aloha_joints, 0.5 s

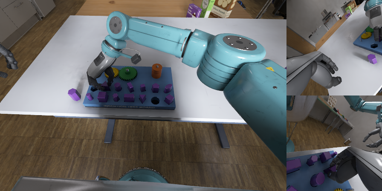R joints 96 -10 -87 55 115 -68 -63, 471 167 52, 3 3 -100, -52 86 1, 14, tips 14 32 124, 22 60 125, 3 62 125. L joints 97 101 -71 122 88 -66 18, 435 436 160, 0 0 -100, -99 11 0, 20, tips 15 -29 124, 21 -64 125, 4 -65 126. Torso joints 206. Camera 182 3 426, 55 3 -83, 5 -100 0
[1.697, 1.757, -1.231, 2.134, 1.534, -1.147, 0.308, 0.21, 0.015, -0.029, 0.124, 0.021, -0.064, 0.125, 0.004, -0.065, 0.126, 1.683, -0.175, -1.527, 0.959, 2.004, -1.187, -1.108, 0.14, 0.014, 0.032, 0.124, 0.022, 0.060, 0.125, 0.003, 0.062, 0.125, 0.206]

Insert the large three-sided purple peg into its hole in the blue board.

[1.697, 1.758, -1.230, 2.134, 1.535, -1.148, 0.307, 0.21, 0.015, -0.030, 0.124, 0.021, -0.064, 0.125, 0.004, -0.065, 0.126, 1.690, -0.175, -1.522, 0.959, 2.004, -1.194, -1.102, 0.22, 0.014, 0.029, 0.124, 0.022, 0.065, 0.125, 0.003, 0.066, 0.125, 0.206]
